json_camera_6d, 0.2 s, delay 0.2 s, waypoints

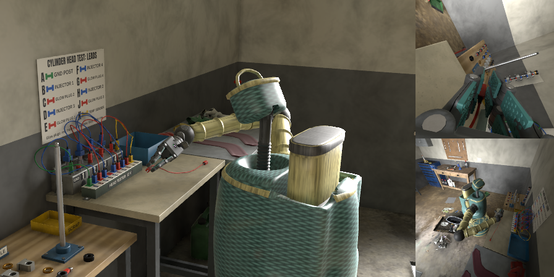R -202 98 1947, -45 48 -76, -63 -77 -11, 13. Base. Camera 1561, 2 -96 -27
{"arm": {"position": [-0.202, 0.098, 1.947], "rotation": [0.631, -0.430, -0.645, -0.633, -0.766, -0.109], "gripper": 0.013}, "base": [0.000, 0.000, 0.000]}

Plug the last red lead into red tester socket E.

{"arm": {"position": [-0.248, 0.080, 1.991], "rotation": [0.710, 0.133, -0.691, -0.318, -0.815, -0.484], "gripper": 0.000}, "base": [0.000, 0.000, -0.001]}
